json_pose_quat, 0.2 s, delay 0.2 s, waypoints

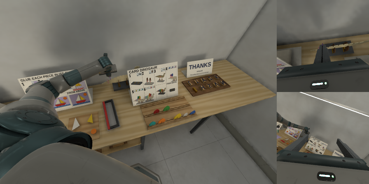R 396 -360 646, 50 86 -7, 85 -48 21, 128. L 633 576 171, 40 39 -83, 70 -71 0, 2. Base. Head 27 49. Camera 123 36 776, 58 30 -76, 46 -89 0
{"right": {"position": [0.396, -0.360, 0.646], "rotation": [0.276, -0.592, -0.430, -0.623], "gripper": 0.128}, "left": {"position": [0.633, 0.576, 0.171], "rotation": [0.110, -0.885, -0.362, -0.272], "gripper": 0.002}, "base": [0.000, 0.000, 0.000], "head": [0.478, 0.862]}

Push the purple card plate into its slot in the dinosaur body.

{"right": {"position": [0.396, -0.361, 0.646]}, "left": {"position": [0.633, 0.576, 0.162], "rotation": [0.111, -0.885, -0.361, -0.272], "gripper": 0.000}, "base": [0.000, 0.000, -0.001], "head": [0.471, 0.851]}
